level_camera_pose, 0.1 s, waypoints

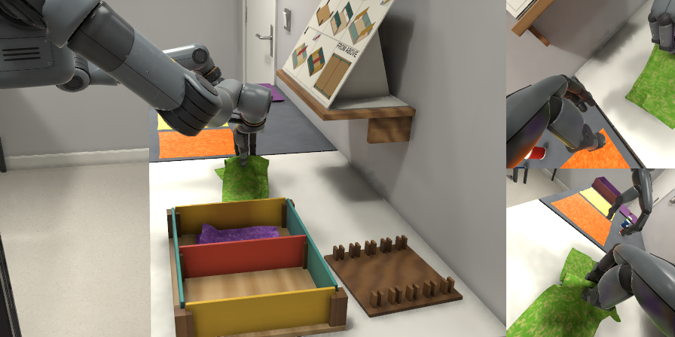R -28 522 1310, -1 100 1, -17 -1 99, 0, tips 17 36 123, 24 51 125, 6 51 124, -13 47 121. L -62 482 1526, 0 100 -1, -100 0 1, 50, tips 17 -13 124, 27 -80 125, 6 -80 124, -16 -80 121. Base. Camera 1416, 0 38 92, 100 0 0
R493630578499600501483499599000t500500500i500500500m500500500r500500500 L484621632500600499400500501050t500500500i500500500m500500500r500500500 B500500500

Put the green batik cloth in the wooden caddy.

R493619578t501508498i499494498m500498499r500501500 Lt500499500
